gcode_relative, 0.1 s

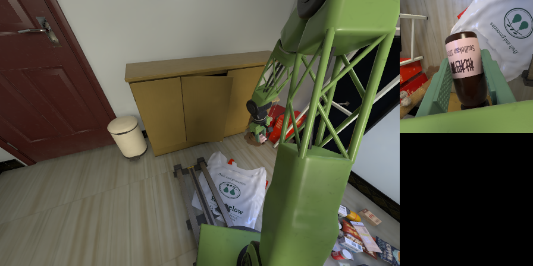R 646 -80 526, 0 -32 -95, -65 72 -24, 40. Base. Head 8 42. Camera 23 206 1096, 74 10 -67, 14 -99 0

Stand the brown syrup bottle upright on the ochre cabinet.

G91 G1 X10.0 Y6.7 Z26.6 A1.2 B-3.2 C-1.1 S28.0
